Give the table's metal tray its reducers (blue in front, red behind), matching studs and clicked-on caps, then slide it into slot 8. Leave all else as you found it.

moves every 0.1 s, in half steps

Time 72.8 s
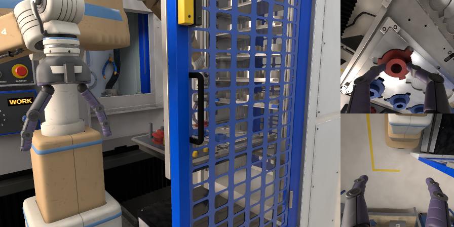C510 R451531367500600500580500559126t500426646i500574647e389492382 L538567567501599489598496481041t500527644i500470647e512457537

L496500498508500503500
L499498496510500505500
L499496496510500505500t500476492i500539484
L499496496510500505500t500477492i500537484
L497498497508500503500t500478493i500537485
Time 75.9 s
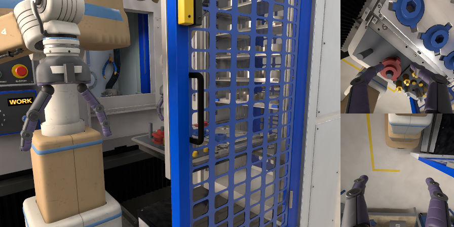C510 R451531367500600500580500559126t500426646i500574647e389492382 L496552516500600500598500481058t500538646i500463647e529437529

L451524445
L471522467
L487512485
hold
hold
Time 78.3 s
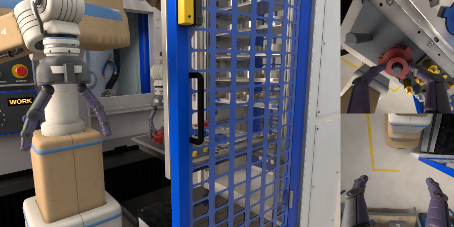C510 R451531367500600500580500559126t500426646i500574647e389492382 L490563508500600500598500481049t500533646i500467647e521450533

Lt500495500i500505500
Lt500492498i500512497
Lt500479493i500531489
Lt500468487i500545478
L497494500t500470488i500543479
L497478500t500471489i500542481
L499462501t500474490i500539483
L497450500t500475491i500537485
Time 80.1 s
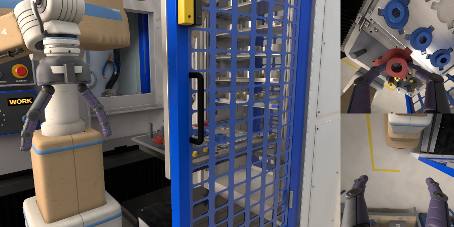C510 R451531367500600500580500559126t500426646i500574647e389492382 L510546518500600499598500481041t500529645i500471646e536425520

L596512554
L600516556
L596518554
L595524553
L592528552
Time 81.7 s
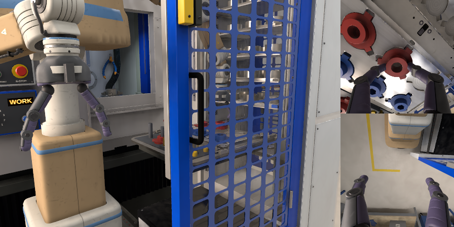C510 R451531367500600500580500559126t500426646i500574647e389492382 L555563543500600500598500480041t500529645i500471646e528444528

hold
hold
hold
L497502500
L497508500
L496510498
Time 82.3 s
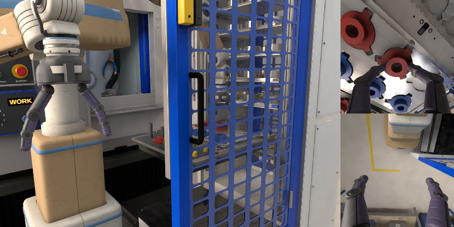C510 R451531367500600500580500559126t500426646i500574647e389492382 L555565542500600500598500480041t500529645i500471646e528445528

L496508498
L496508498
L496508501
hold
hold
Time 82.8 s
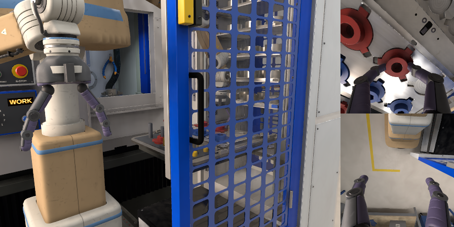C510 R451531367500600500580500559126t500426646i500574647e389492382 L555568542500600500598500480041t500529645i500471646e526449528

hold
L496496498
hold
Lt500489497i500518495
Lt500500501i500501500
Lt500502500i500498500
L497496500t500504500i500496500
Lt500506500i500494500
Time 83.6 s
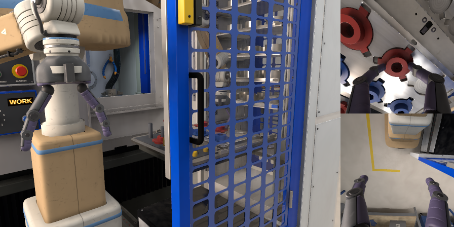C510 R451531367500600500580500559126t500426646i500574647e389492382 L555568542500600500598500480047t500532646i500468647e526449528

Lt500506500i500494500
Li500497500
hold
L496484501
L494464500
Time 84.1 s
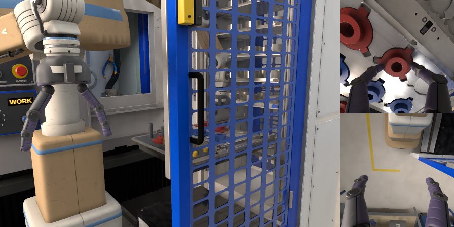C510 R451531367500600500580500559126t500426646i500574647e389492382 L555568542500600500598500480058t500537646i500463646e527448528

L483442493500502497500
L462424481
L433422466499500501500
L413432456
L407452452
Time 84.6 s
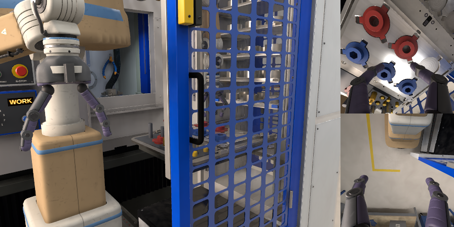C510 R451531367500600500580500559126t500426646i500574647e389492382 L544551536500600501598500479058t500538646i500463646e536427520

L401464451
L397476450
L398486448
L400496447
L400502447
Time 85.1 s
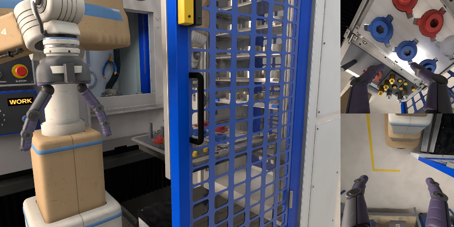C510 R451531367500600500580500559126t500426646i500574647e389492382 L519546523500600500598500479058t500538646i500463646e537423518

L396512445
L400522447
L407534452
L412550455
L433558466
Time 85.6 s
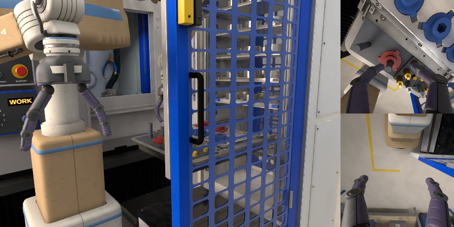C510 R451531367500600500580500559126t500426646i500574647e389492382 L495554510500600500598500479058t500538646i500463646e527440530

L459556478
L481540490
L492518497
L497504500
hold
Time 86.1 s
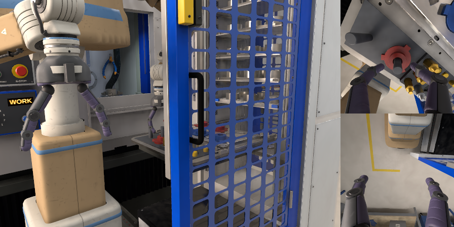C510 R451531367500600500580500559126t500426646i500574647e389492382 L489563507500600500598500479058t500538646i500463646e520450534

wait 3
L499498501
hold
L499498501
hold
hold
L497510503
L499524501
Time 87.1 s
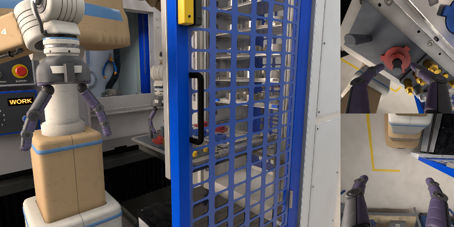C510 R451531367500600500580500559126t500426646i500574647e389492382 L490564508500600500598500479058t500538646i500463646e520451534

L499528501
L497524500
L497512500
hold
hold
Lt500495500i500505500
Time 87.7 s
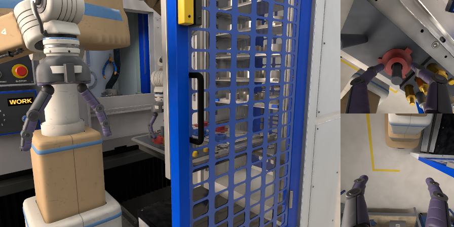C510 R451531367500600500580500559126t500426646i500574647e389492382 L490569508500600500598500479058t500537646i500463646e517455534

hold
Lt500495500i500505500
Lt500495500i500505500
Lt500495500i500505500
Lt500491498i500514497
Lt500478493i500533488
Lt500467486i500547476
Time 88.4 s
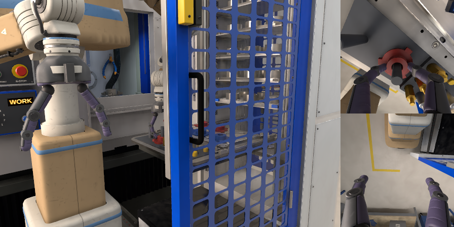C510 R451531367500600500580500559126t500426646i500574647e389492382 L490569508500600500598500479042t500529646i500471646e517455534

L497488500t500470487i500543479
L497472500t500471489i500541481
L499458501t500473490i500539483
L497448500t500475491i500537484
L496444501i500536485
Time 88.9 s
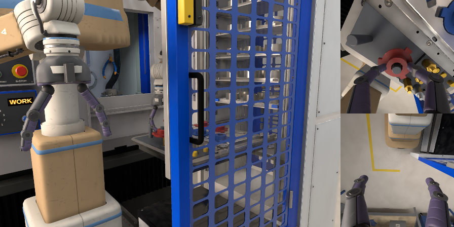C510 R451531367500600500580500559126t500426646i500574647e389492382 L490560508500600500598500479041t500529645i500471646e521449534

L496444501t500476492i500536486
L497448500i500535486
L500454500
L507464502t500477492
L518476505
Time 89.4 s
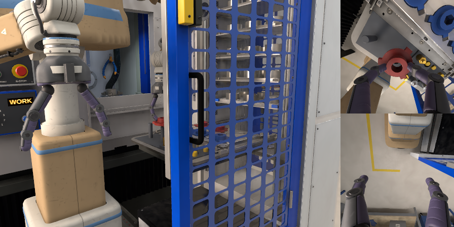C510 R451531367500600500580500559126t500426646i500574647e389492382 L491550508500600500598500479041t500529645i500471646e527440531

L539482508i500534487
L565486510
L588490513
L601496515
L605500516
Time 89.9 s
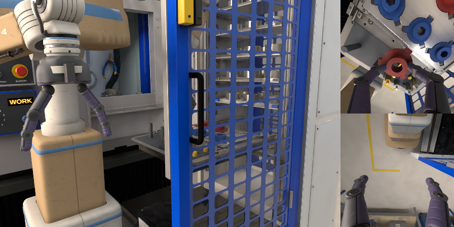C510 R451531367500600500580500559126t500426646i500574647e389492382 L511548511500600500598500479041t500529645i500471646e535428522

L607502518e519468467
L608504517
L608508517501502499500
L608510517
L604514518
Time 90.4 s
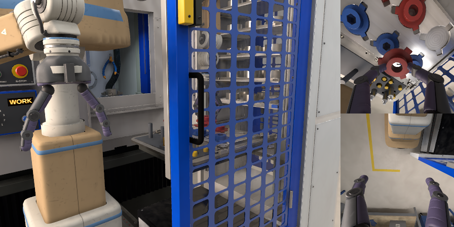C510 R451531367500600500580500559126t500426646i500574647e389493382 L540551515500600500598500478041t500529645i500471646e538424517

L605516516
L604520515
L600520516500502497500
L591522518
L576526516501500499500
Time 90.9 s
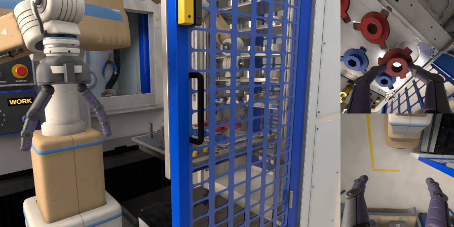C510 R451531367500600500580500559126t500426646i500574647e389493382 L566557519500600499598500478041t500529645i500471646e532439525

L549534507
L531536499
L514522498501502499500
L504504499
hold
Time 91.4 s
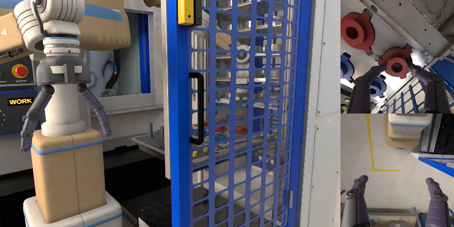C510 R451531367500600500580500559126t500426646i500574647e389493382 L572563519500600499597500478041t500529645i500471646e531457518

hold
hold
hold
L494494500
hold
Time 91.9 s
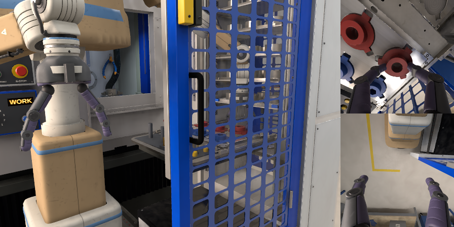C510 R451531367500600500580500559126t500426646i500574647e389493382 L572563519500600500597500478041t500529645i500471646e531456518

L494494500
hold
hold
L494502500
L493508498
L493508498
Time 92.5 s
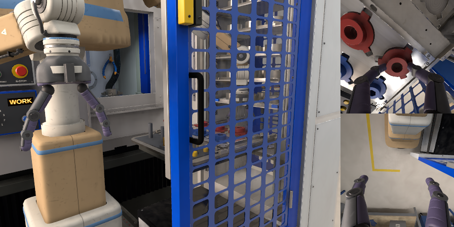C510 R451531367500600500580500559126t500426646i500574647e389493382 L572565519500600500597500478041t500529645i500471646e530458517

L494506500
L496506501
L496508501
hold
hold
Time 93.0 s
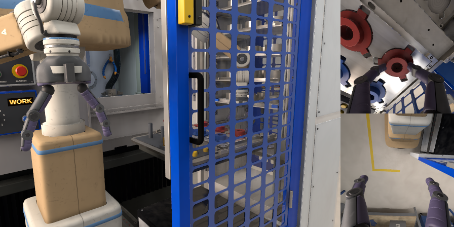C510 R451531367500600500580500559126t500426646i500574647e389493382 L572568519500600500597500478041t500529645i500471646e531461514

hold
L494496500t500488497i500518495
Lt500499500i500501500
Lt500502500i500498500
Lt500504500i500496500
Lt500507500i500494500
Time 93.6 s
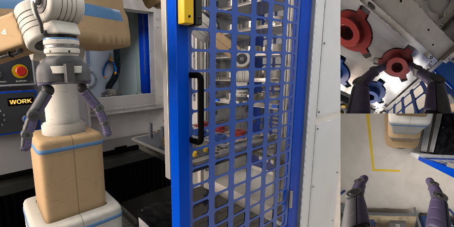C510 R451531367500600500580500559126t500426646i500574647e389493382 L572568519500600500597500478049t500533646i500467646e530461514

Lt500507500i500494500
Lt500504500i500496500
Lt500501500
L494484500
L496466501
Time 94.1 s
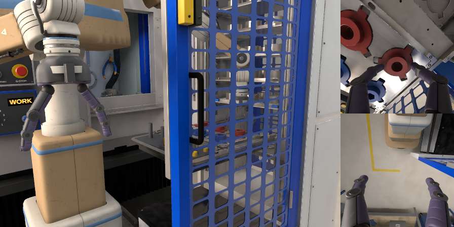C510 R451531367500600500580500559126t500426646i500574647e389493382 L572566519500600500597500478058t500538646i500463646e530460515

L490454498t500488500i500512500
L483450493
L469454480500502500500t500493500i500508500
L455456465t500492498i500513497e502438530
L437464449499504501500t500497500i500503500
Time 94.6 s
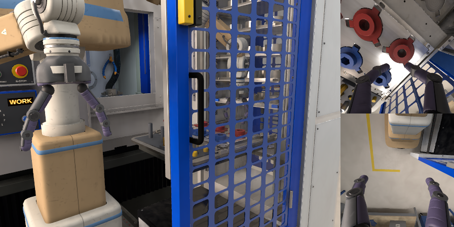C510 R451531367500600500580500559126t500426646i500574647e389493382 L566556514501600501597499477030t500524645i500478645e530445525

L423472437499504501500t500488497i500518495
L413480432499504501500t500502501i500499501
L412484431499504501500t500503501i500495501
L411490429499504501500
L414494430499504501500
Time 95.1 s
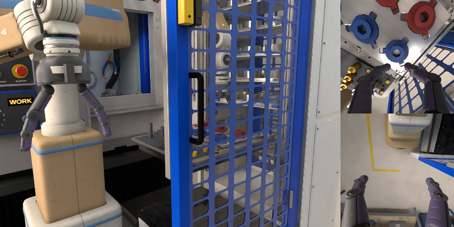C510 R451531367500600500580500559126t500426646i500574647e389493382 L545553496501600500596500473030t500524646i500477646e534434523

L413496432499504501500i500498501
L413500432499504501500
L415504431499504501500
L416508430500506500500
L429514438
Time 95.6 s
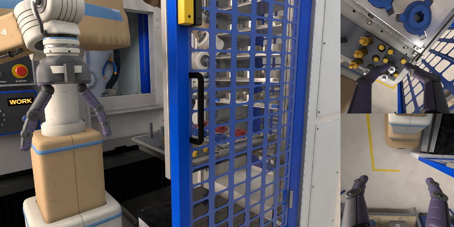C510 R451531367500600500580500559126t500426646i500574647e389493382 L524554479500600500595499469032t500524646i500476647e527453526

L446518451500504500500
L466516474
L484506490
L494500500
hold
hold
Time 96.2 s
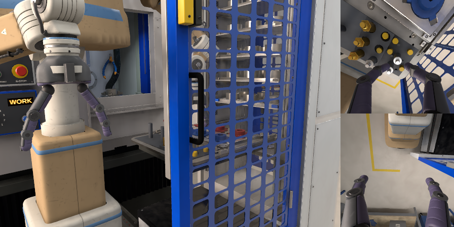C510 R451531367500600500580500559126t500426646i500574647e389493382 L519557474500600500595500468032t500524646i500476647e523463523

hold
hold
L499498501
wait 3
L499514501
L499532501
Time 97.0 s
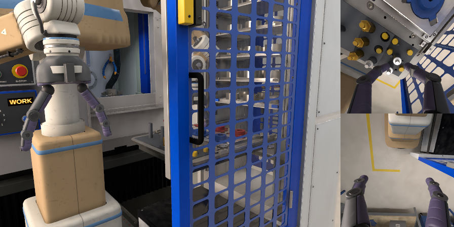C510 R451531367500600500580500559126t500426646i500574647e389493382 L519558474500600500595500468032t500524646i500476647e523464523

L499540501
L499534501
L497518500
L497504500
hold
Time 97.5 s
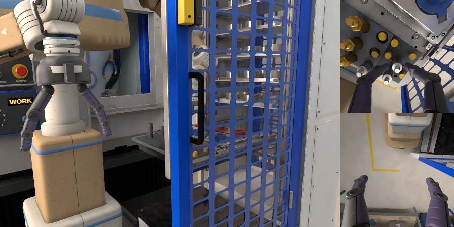C510 R451531367500600500580500559126t500426646i500574647e389493382 L519565474500600500595500468032t500524646i500476647e520468522

Lt500496501i500506500
hold
Lt500495500i500506500
Lt500498499i500502499
Lt500489496i500516494
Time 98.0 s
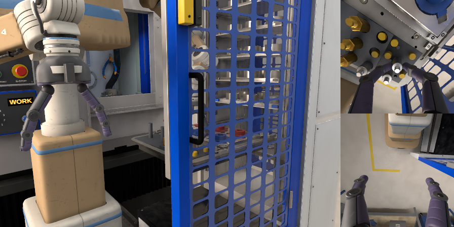C510 R451531367500600500580500559126t500426646i500574647e389493382 L519565474500600500595500468022t500519646i500481647e520468522

Lt500477489i500533483
Lt500467482i500545470
Lt500468482
L497494500
L497478503t500471484i500543473
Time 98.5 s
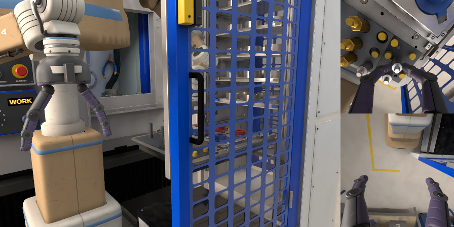C510 R451531367500600500580500559126t500426646i500574647e389493382 L519565474500600500595500468017t500516645i500483646e520468522

L499460508i500542473
L505446533
L512442564t500472485i500541474
L514450592
L516464600
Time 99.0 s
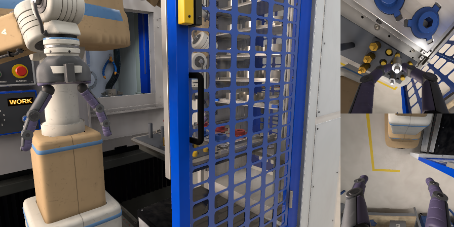C510 R451531367500600500580500559126t500426646i500574647e389493382 L522553489500600500595500469017t500517645i500483646e527448528

L515476602i500541475e573362444
Re501498501 L516482600e555402433
Re503500503 L523484611e528438456
L524488615e510466481
L520490616e500486497
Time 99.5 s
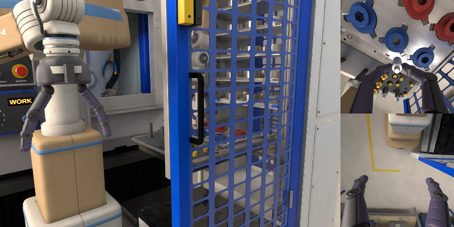C510 R451531367500600500580500559126t500426646i500574647e389493382 L528550516500600500595500468017t500517645i500483646e538425517

L519494612
L520496613
L519498609
L519502612
L517504610t500473486i500540475
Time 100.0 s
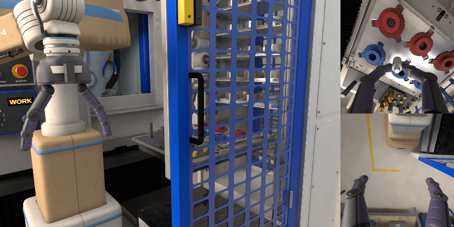C510 R451531367500600500580500559126t500426646i500574647e389493382 L534551544500600499595500468017t500517645i500483646e535428522

L517506610
L516510606
L513514584
L509516559
L505510527
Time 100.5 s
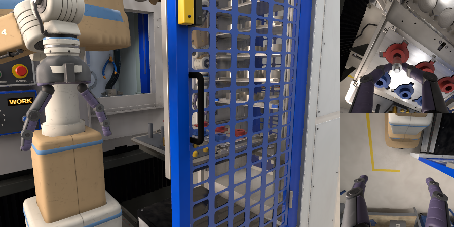C510 R451531367500600500580500559126t500426646i500574647e389493382 L538555565499600499595500468017t500517645i500483646e526439532

L499502508
hold
hold
hold
hold
L499502501500500500500
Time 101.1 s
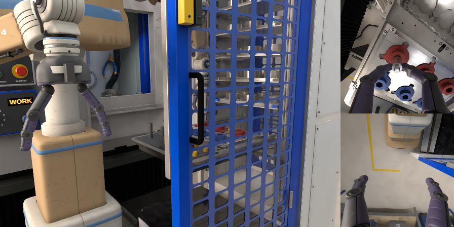C510 R451531367500600500580500559126t500426646i500574647e389493382 L538555566500600500595500468017t500517645i500483646e525440533

L499508501500500503500
L499512501
L500510500
L497506500
hold
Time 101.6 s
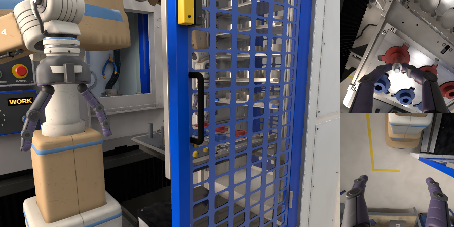C510 R451531367500600500580500559126t500426646i500574647e389493382 L538559566498600499595501468017t500517645i500483646e523443534

hold
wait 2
L497508500
L497520500
L497522500500500497500
L497516500t500479490i500532483
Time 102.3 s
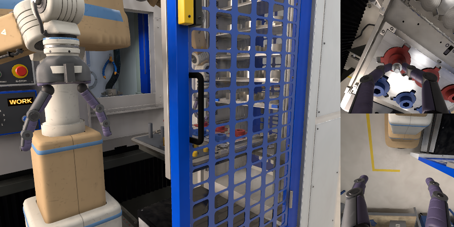C510 R451531367500600500580500559126t500426646i500574647e389493382 L538562566499600499595501468017t500517645i500483646e521446534

L497508500501500499500t500493497i500512496
Lt500501500i500499500
Lt500503500i500497500
Lt500504500i500496500
Lt500507500i500494500
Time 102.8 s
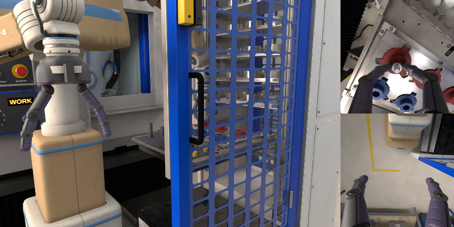C510 R451531367500600500580500559126t500426646i500574647e389493382 L538564566499600500595501468024t500520645i500480646e521448534

Lt500505500
L496496498
L496492498t500500501i500501500
L495476494t500496499i500509498
L494460484t500501500i500501500
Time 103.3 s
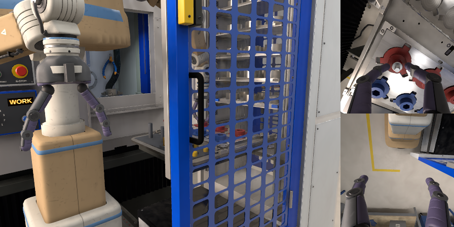C510 R451531367500600500580500559126t500426646i500574647e389493382 L538562565499600500595501468030t500524646i500478646e522446534

L483458451t500501501
L474466416t500501501
L468474395
L467480390
L466486389
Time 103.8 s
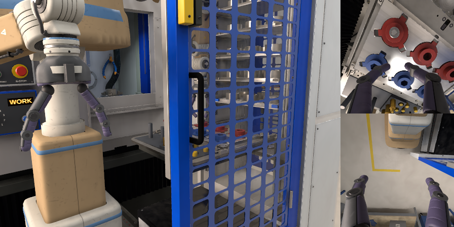C510 R451531367500600500580500559126t500426646i500574647e389493382 L533555545500600501595500468031t500525646i500477646e533432525

L466490389
L466492392
L466492389
L466494389
L466496389
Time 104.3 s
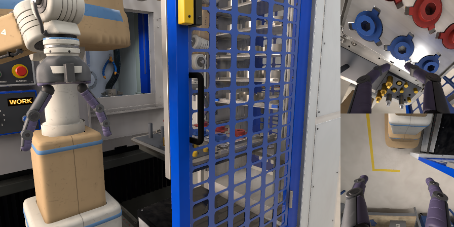C510 R451531367500600500580500559126t500426646i500574647e389493382 L524553517500600500595500468031t500524646i500477646e535428521

L466498389
L466498389
L466500392
L466502389
L467504390
